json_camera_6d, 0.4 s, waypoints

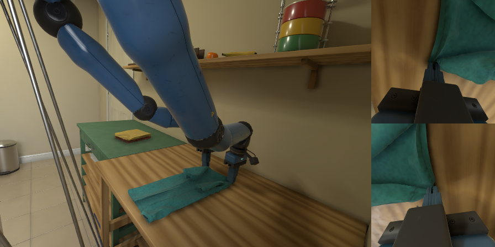R 200 242 754, -13 96 26, 78 -7 63, 3. L 101 207 873, -4 99 15, -78 6 -63, 5. Base. Camera 397, 8 -98 -21
{"right": {"position": [0.200, 0.242, 0.754], "rotation": [-0.619, -0.280, 0.734, 0.775, -0.068, 0.628], "gripper": 0.003}, "left": {"position": [0.101, 0.207, 0.873], "rotation": [0.630, 0.143, -0.763, -0.776, 0.064, -0.628], "gripper": 0.005}, "base": [0.000, 0.000, 0.000]}

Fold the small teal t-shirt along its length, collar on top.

{"right": {"position": [0.202, 0.244, 0.756], "rotation": [-0.619, -0.282, 0.733, 0.775, -0.069, 0.628], "gripper": 0.006}, "left": {"position": [0.102, 0.210, 0.875], "rotation": [0.630, 0.144, -0.763, -0.776, 0.066, -0.628], "gripper": 0.006}, "base": [0.000, 0.000, 0.000]}
